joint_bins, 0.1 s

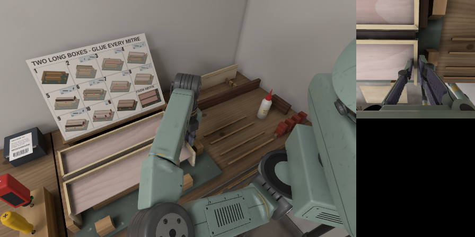R joints -46 112 63 128 56 95 -44, 512 -140 114, 0 0 -100, -70 -71 0, 15. Torso joints 598. Base. Camera 414 300 693, 19 -67 -71, -96 -27 -1

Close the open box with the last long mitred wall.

129 132 121 121 121 133 129 31 128 128 128 128
